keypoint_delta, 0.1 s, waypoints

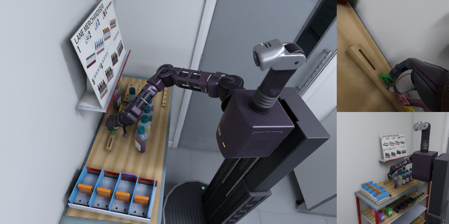R -183 893 677, 3 94 34, -100 0 8, 10, tips 13 28 105, 20 51 105, 5 50 106, -8 33 55, -18 33 50. Base. Camera 954, 9 73 68, 99 -12 0

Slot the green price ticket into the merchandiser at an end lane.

R501499500489500501508500498t500504499i500495500m500494499r500500500l500500500 B500500500
